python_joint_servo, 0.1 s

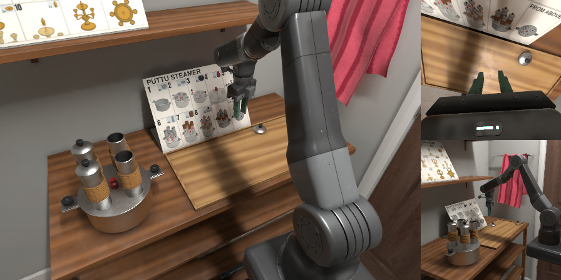R joints 0 43 75 0 63 -27, 612 -67 171, 0 0 -100, 45 -89 -1, 32. Torso joints 494. Base. Camera -124 322 703, 73 -27 -63, -35 -94 -1
arm.servo_j([0.005, 0.743, 1.304, 0.005, 1.096, -0.476])
arm.gripper.move(0.032)
torso.move(0.494)
base.move(0.000, 0.000, 0.000)

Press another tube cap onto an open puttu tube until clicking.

arm.servo_j([0.085, 0.811, 1.232, 0.000, 1.097, -0.553])
